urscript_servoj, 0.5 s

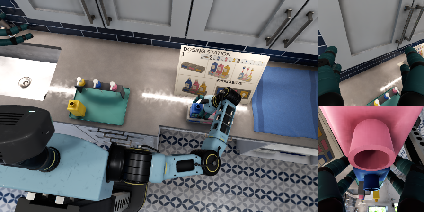R joints 10 56 -4 70 -96 94 -17, 408 -457 113, -1 48 -88, -100 -3 0, 51, tips 19 -33 131, 19 35 131, -19 34 131, -19 -33 131. L joints 39 56 11 137 -104 77 -68, 452 216 601, 84 -49 -24, -50 -86 0, 112, tips 19 66 131, 19 -66 131, -19 -66 131, -19 66 131. Torso joints 919. Base. Camera 29 -307 1201, 32 4 -95, 13 -99 0
servoj([0.1671, 0.9826, -0.0619, 1.2213, -1.6818, 1.6337, -0.2915]) # right
rq_move(138) # right
set_thumb([0.019, -0.033, 0.131]) # right
set_index([0.019, 0.035, 0.131]) # right
set_middle([-0.019, 0.034, 0.131]) # right
set_ring([-0.019, -0.033, 0.131]) # right
servoj([0.6813, 0.9812, 0.1974, 2.3876, -1.8087, 1.3382, -1.1877]) # left
rq_move(0) # left
set_thumb([0.019, 0.066, 0.131]) # left
set_index([0.019, -0.066, 0.131]) # left
set_middle([-0.019, -0.066, 0.131]) # left
set_ring([-0.019, 0.066, 0.131]) # left
set_torso([0.919])
set_base([0.000, 0.000, 0.0000])

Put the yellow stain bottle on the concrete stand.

servoj([0.1625, 0.9824, -0.0603, 1.2237, -1.6820, 1.6311, -0.2915]) # right
rq_move(115) # right
set_thumb([0.019, -0.039, 0.131]) # right
set_index([0.019, 0.039, 0.131]) # right
set_middle([-0.019, 0.039, 0.131]) # right
set_ring([-0.019, -0.039, 0.131]) # right
